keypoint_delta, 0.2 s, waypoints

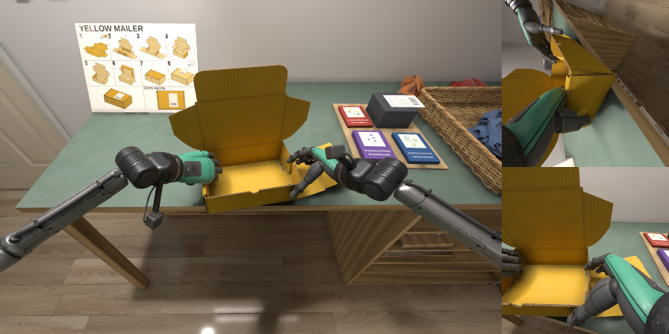R 108 439 380, -63 77 11, 7 -8 99, 96, tips 15 -12 123, 21 94 127, 6 106 125, -13 106 122, -28 102 103. L -134 467 399, -18 77 61, -98 -10 -15, 4, tips 14 -48 124, 20 -67 125, 4 -66 123, -13 -66 121, -27 -68 109. Base. Head 0 41. Camera 1318, 0 73 68, 100 0 0

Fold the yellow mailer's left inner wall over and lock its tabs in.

R500506502500498499498504491t501501500i494507498m502487501r500500500l500501499 L494495503518507497510504495t505471484i500511496m500504499r500502500l500501500 B500500500
